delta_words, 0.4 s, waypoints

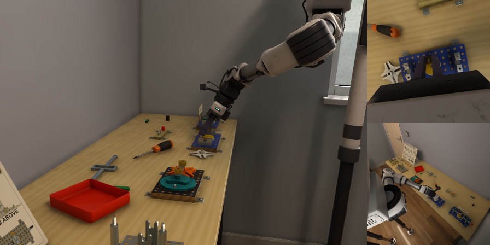R 77 305 1175, -49 87 9, 19 1 98, 16. Base. Camera 350, 1 23 97, 100 -3 0

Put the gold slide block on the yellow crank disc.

R right 4 away 8 close 16 B500500500
